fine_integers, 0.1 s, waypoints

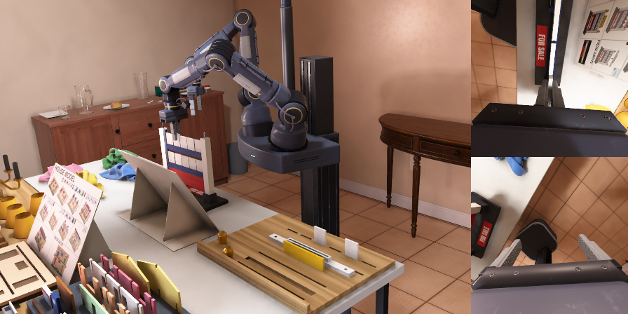R 269 -412 297, 0 0 -100, -52 -85 0, 110. L 452 -100 258, -1 0 -100, 93 36 -1, 5. Base. Camera 865 1778 737, -32 -90 -29, -93 35 -7
26931,-41233,29692,-30223,8567,-5,11000,45182,-10013,25817,-17759,-25810,10,503,0,0,0

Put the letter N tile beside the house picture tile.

26934,-41183,29710,-30221,8576,-28,11000,45165,-10040,25149,-17813,-25896,56,0,-18,4,6
